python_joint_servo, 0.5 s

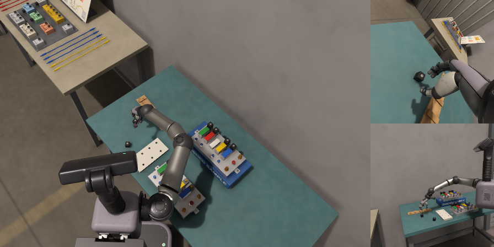R joints 98 22 65 71 -78 -36 4, 617 10 930, 0 -1 -100, 73 68 -1, 35, tips 13 16 104, 20 63 106, 6 63 106, -8 34 55. Torso joints 794. Base. Camera -231 -223 2323, 51 -2 -86, 2 -100 4
arm.servo_j([1.706, 0.389, 1.142, 1.244, -1.367, -0.627, 0.061])
arm.gripper.move(0.035)
arm.move_thumb(0.013, 0.016, 0.104)
arm.move_index(0.020, 0.063, 0.106)
arm.move_middle(0.006, 0.063, 0.106)
arm.move_ring(-0.008, 0.034, 0.055)
torso.move(0.794)
base.move(0.000, 0.000, 0.000)

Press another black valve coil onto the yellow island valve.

arm.servo_j([1.536, 0.260, 1.294, 0.931, -1.163, -0.716, -0.439])
arm.move_thumb(0.012, 0.016, 0.105)
arm.move_ring(-0.008, 0.033, 0.055)
